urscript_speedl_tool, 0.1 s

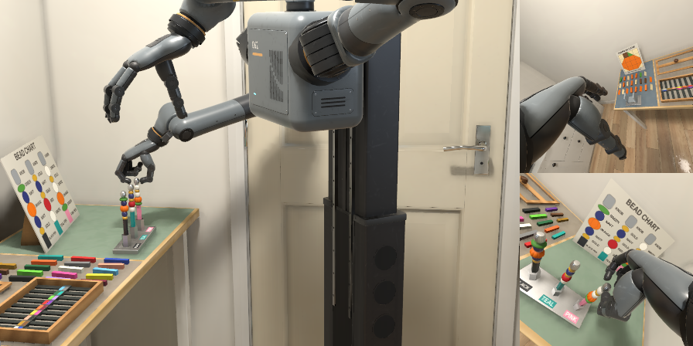R -367 488 1933, -6 100 -1, -100 -6 3, 11, tips 17 27 108, 26 65 109, 6 44 75, -13 40 67. L -192 168 1156, -6 100 -1, 93 6 37, 96, tips 17 13 122, 29 -106 123, 6 -107 125, -18 -107 121. Base. Camera 639, -1 23 97, 100 2 0

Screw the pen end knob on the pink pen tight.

speedl(in_tool([-0.001, -0.003, -0.004, 0.06, 0.03, -0.91]), a=5) # right
rq_move(225) # right
set_thumb([0.000, 0.000, 0.000]) # right
set_index([0.000, 0.000, 0.000]) # right
set_middle([0.000, 0.000, 0.000]) # right
set_ring([0.000, 0.000, 0.000]) # right
speedl(in_tool([0.000, 0.000, 0.000, 0.00, 0.00, 0.00]), a=5) # left
rq_move(0) # left
set_thumb([0.000, 0.000, 0.000]) # left
set_index([0.000, 0.000, 0.000]) # left
set_middle([0.000, 0.000, 0.000]) # left
set_ring([0.000, 0.000, 0.000]) # left
set_base([0.000, 0.000, 0.00])
